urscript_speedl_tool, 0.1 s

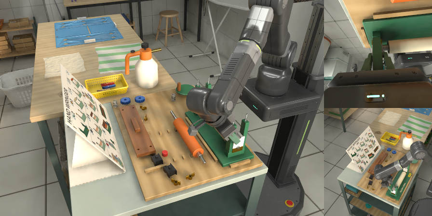R 233 626 718, 56 81 19, -33 0 95, 31. Base. Camera 741, -1 57 82, 100 2 0

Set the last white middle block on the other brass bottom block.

speedl(in_tool([0.005, -0.002, -0.001, 0.00, 0.00, 0.00]), a=5)
rq_move(160)
set_base([0.000, 0.000, 0.00])
